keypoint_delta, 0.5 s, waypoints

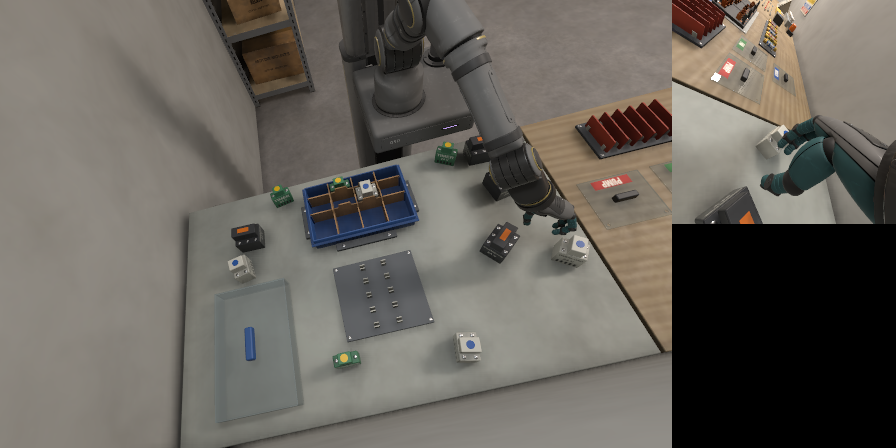R 325 664 314, 0 100 1, 95 0 -32, 41, tips 13 13 105, 18 66 106, 3 66 106. Base. Camera 773, -15 87 46, 99 17 0

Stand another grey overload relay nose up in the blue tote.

R581516465497500507499500489t500500500i500500500m500500500
